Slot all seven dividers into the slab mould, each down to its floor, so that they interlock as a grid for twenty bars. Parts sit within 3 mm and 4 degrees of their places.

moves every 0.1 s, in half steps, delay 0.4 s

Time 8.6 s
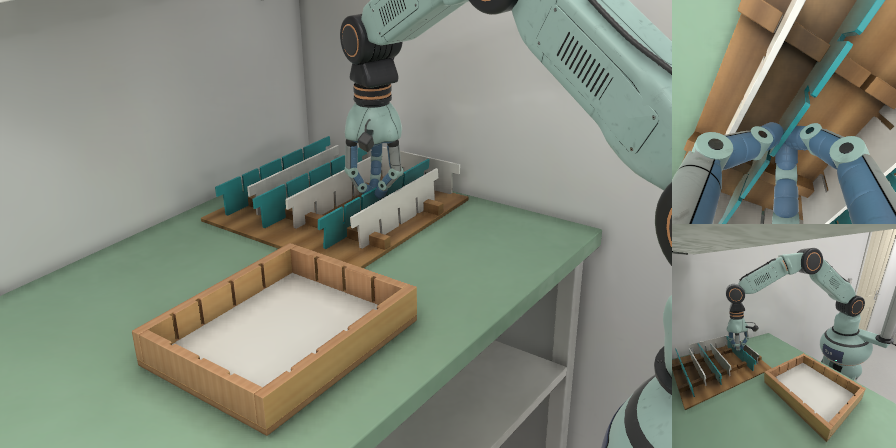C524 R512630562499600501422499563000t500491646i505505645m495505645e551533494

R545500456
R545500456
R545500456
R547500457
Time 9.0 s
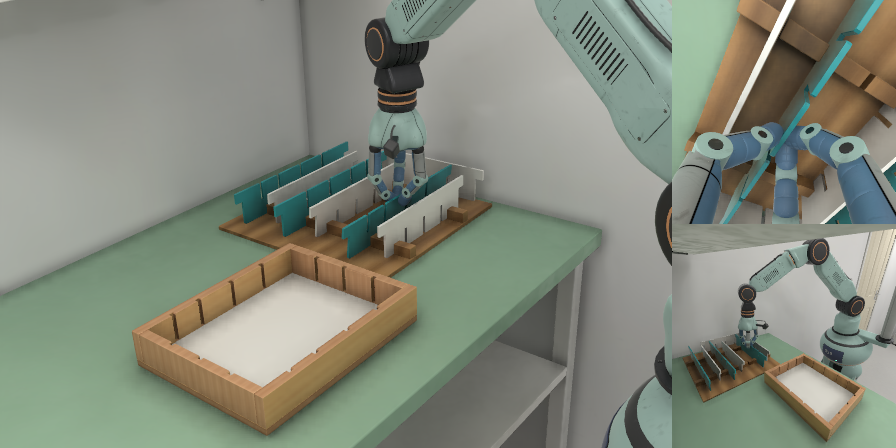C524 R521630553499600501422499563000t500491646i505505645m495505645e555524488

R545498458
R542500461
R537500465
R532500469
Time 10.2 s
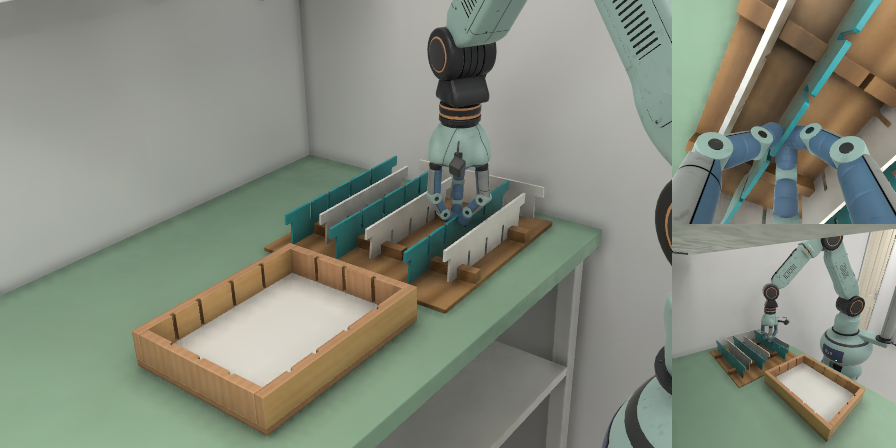C524 R541630534499600501422499563000t500491646i505505645m495505646e566508475

hold
hold
hold
hold
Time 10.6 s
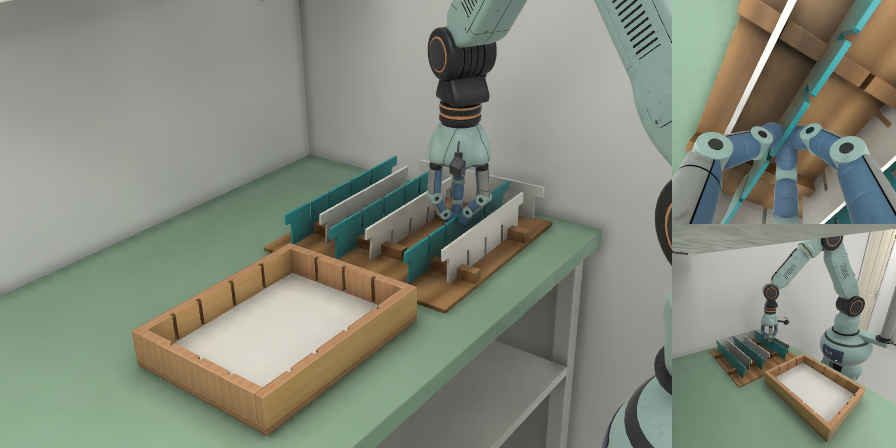C524 R541630534500600500422499563000t500491646i505505646m495505646e566508475

hold
hold
hold
hold
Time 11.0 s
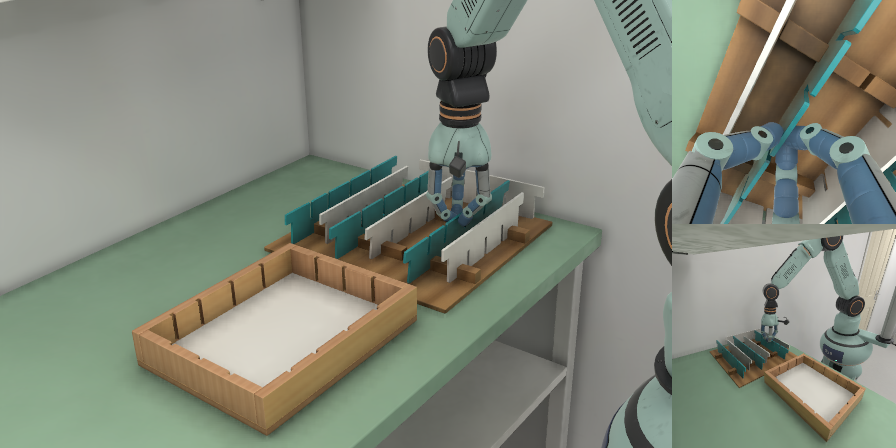C524 R541630534500600500422499563000t500491646i505505646m495505646e566508475

hold
hold
hold
hold
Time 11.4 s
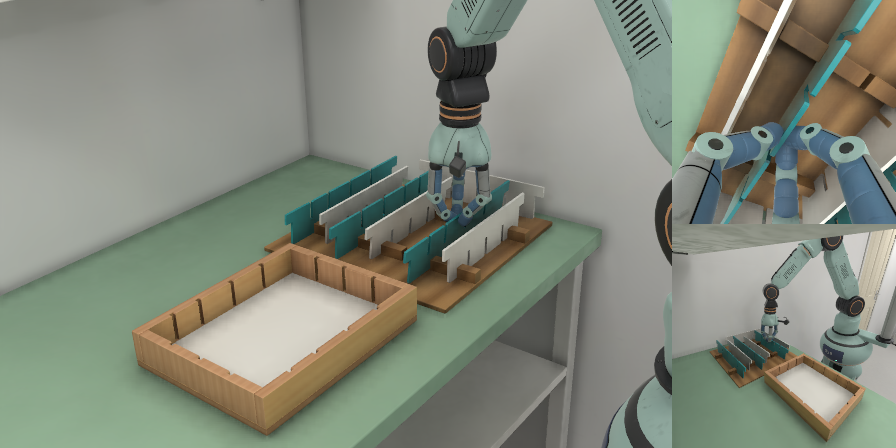C524 R541630534500600500422499563000t500491646i505505646m495505646e566508475

hold
hold
hold
hold
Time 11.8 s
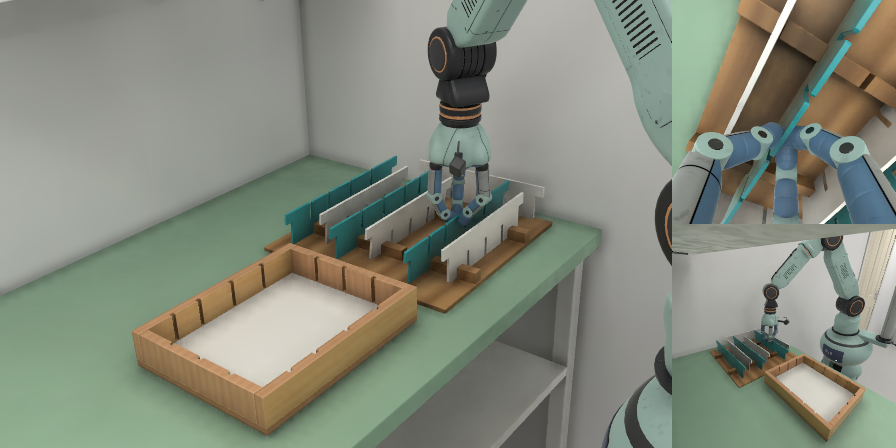C524 R541630534500600500422499563000t500491646i505505646m495505646e566508475

R500500500
R497500503
R496500506
R494498506
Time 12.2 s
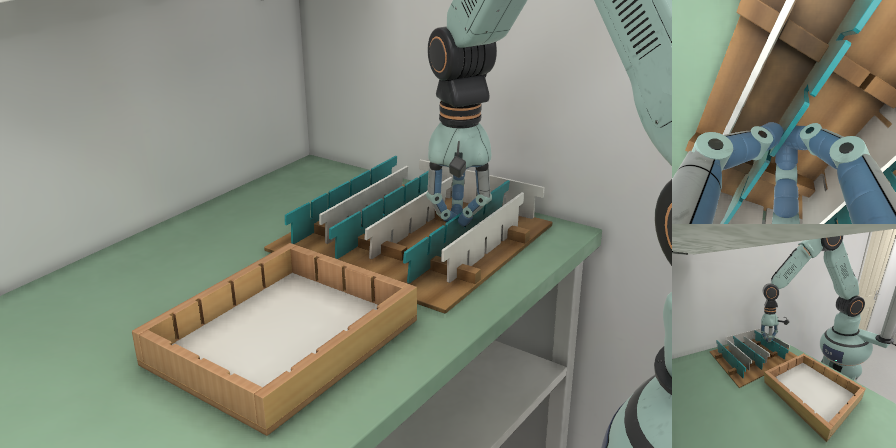C524 R541630534500600500422499563000t500491646i505505646m495505646e566508475

R495492504
R498484501
R500470500
R500456500
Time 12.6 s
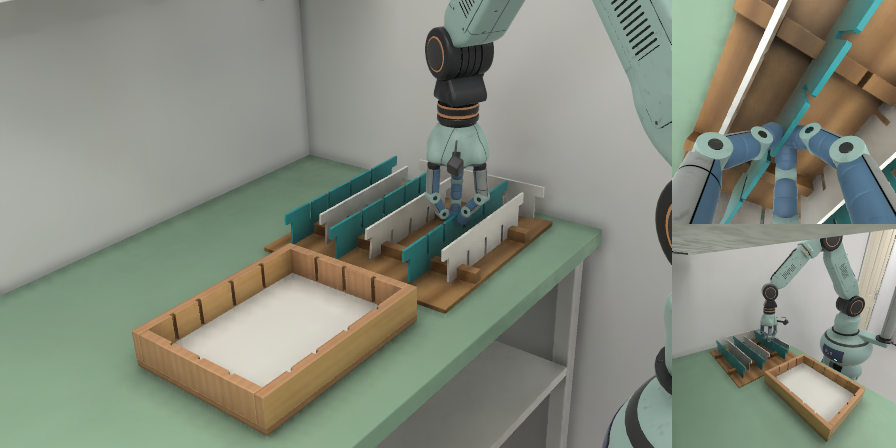C524 R541630534500600500422500563000t500491646i505505645m495505645e565509476

R497446497
R491440492
R479444481
R467452469
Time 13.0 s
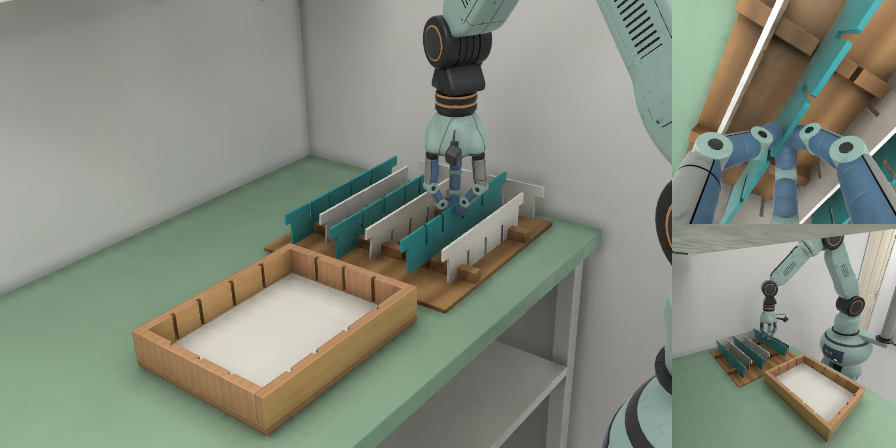C524 R540625535500600500422500563000t500491646i505505645m495505645e566508474

R450466455
R438478444
R430488434499500503500
R427496431
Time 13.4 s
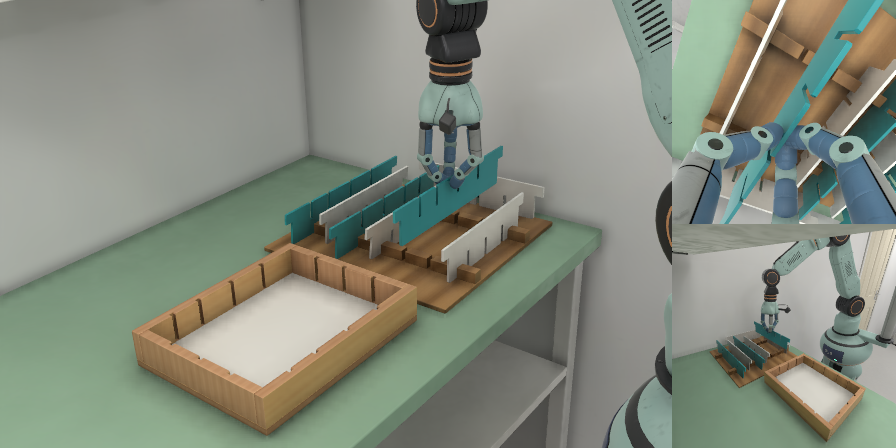C524 R537613532500600500422500563000t500491646i505505645m495505645e568503468

R427500429
R427498431498500501500
R425498430496500501500
R425500430
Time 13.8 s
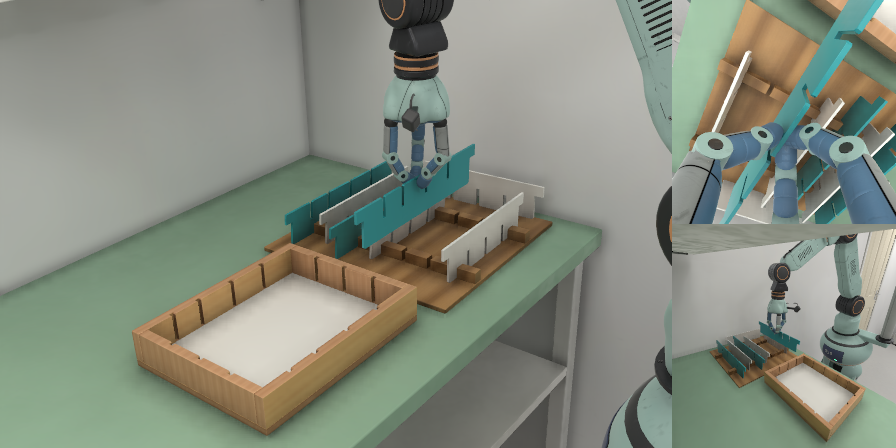C524 R523609519500600500422500563000t500491646i505505645m495505645e567501460

R425500430
R425500430499500503500
R425502430
R427504431497500503500
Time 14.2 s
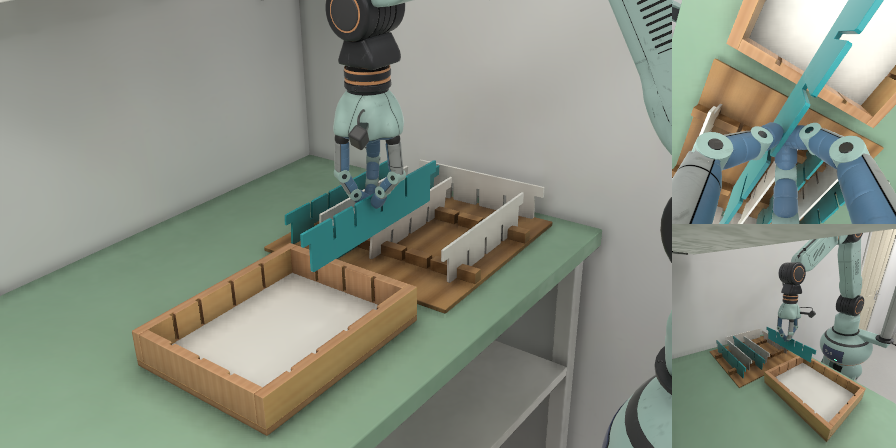C524 R506608504500600499422500563000t500491646i505505645m495505645e562500456

R434508439
R445514446
R457518459
R467518471
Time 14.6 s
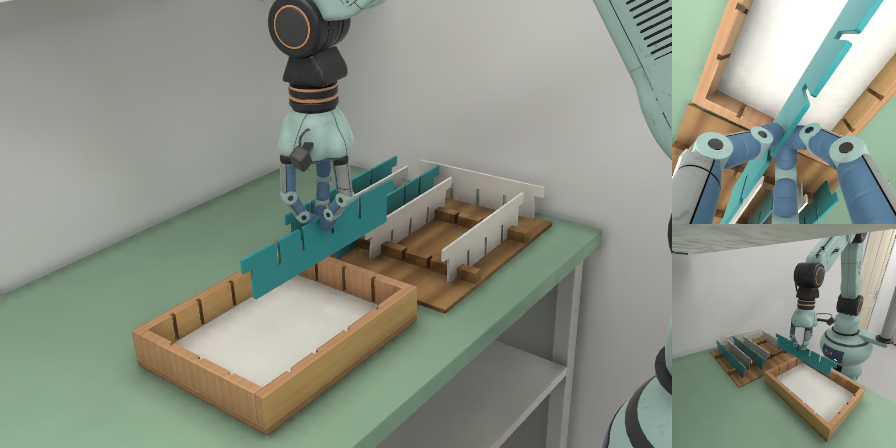C524 R490609488499600499423500563000t500491646i505505645m495505645e556502453

R479516481
R488512489
hold
R499502498
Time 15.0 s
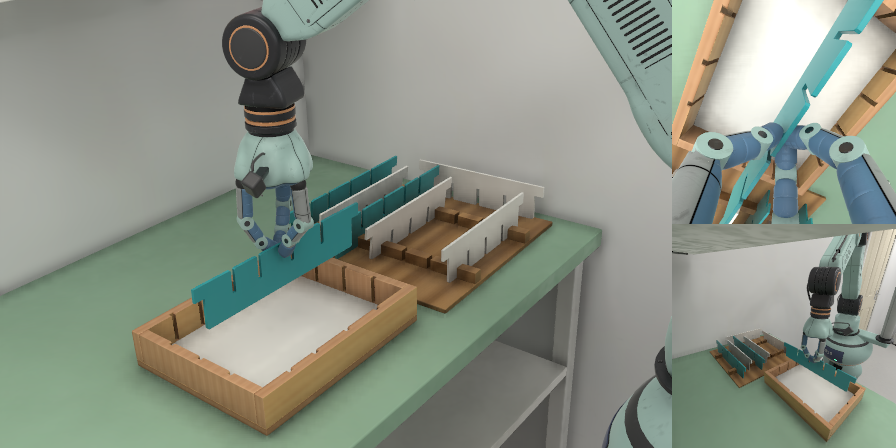C524 R478612478499600498423500563000t500491646i505505645m495505645e549505451

hold
hold
R503506503498500501500
R504514507496500501500
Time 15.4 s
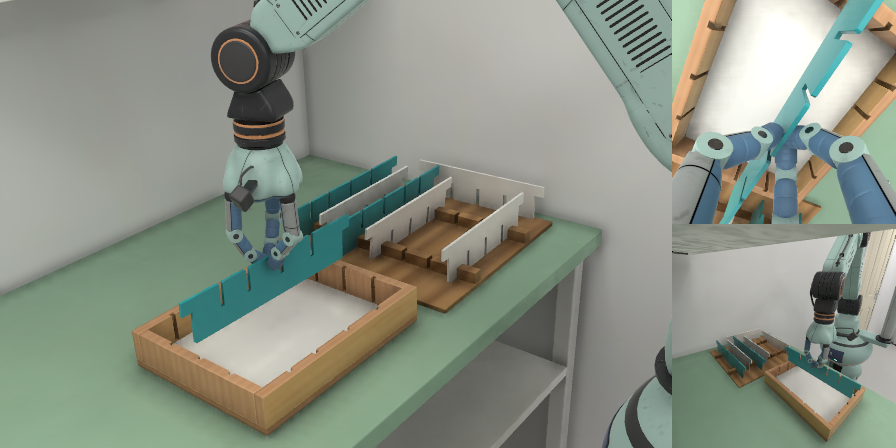C524 R476614475498600498422500563000t500491646i505505645m495505645e546507450

R504516505
R501512502
R500510500
R500510500
R503508501
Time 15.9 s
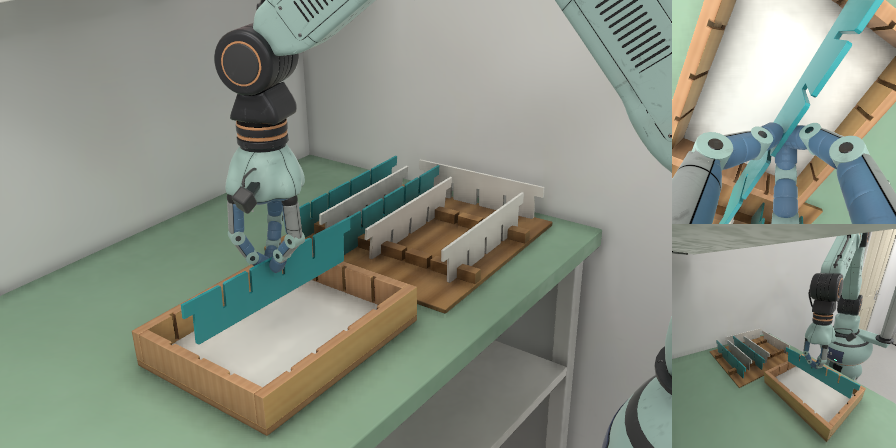C524 R476616476498600496422500563000t500491646i505505645m495505645e546507451

R503506503
R501506502503502497500
R497506499
R497508497503500497500
